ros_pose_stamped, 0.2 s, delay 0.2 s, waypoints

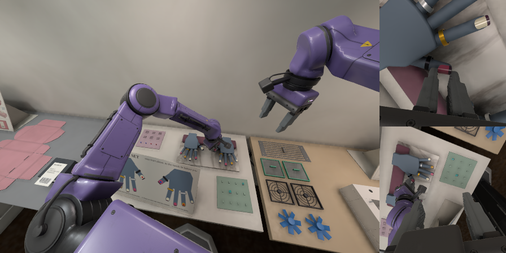R 498 -96 423, 0 0 -100, -71 -71 0, 60. L 569 72 71, 21 -10 -97, -86 45 -23, 17. Base. Camera 124 32 705, 63 27 -73, 40 -92 0
right_pose: {position: {x: 0.4979, y: -0.0965, z: 0.4228}, orientation: {x: 0.924, y: -0.382, z: -0.002, w: 0.002}}
right_gripper: {position: 0.0600}
left_pose: {position: {x: 0.5694, y: 0.0723, z: 0.0706}, orientation: {x: -0.516, y: 0.849, z: -0.098, w: 0.062}}
left_gripper: {position: 0.0174}
base: {forward: 0.0000, left: 0.0000, turn_left: 0.000}

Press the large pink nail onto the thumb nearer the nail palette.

right_pose: {position: {x: 0.4977, y: -0.0969, z: 0.4227}, orientation: {x: 0.924, y: -0.382, z: -0.002, w: 0.002}}
left_pose: {position: {x: 0.5695, y: 0.0726, z: 0.0714}, orientation: {x: -0.514, y: 0.849, z: -0.102, w: 0.061}}
left_gripper: {position: 0.0189}
base: {forward: 0.0005, left: 0.0000, turn_left: 0.000}
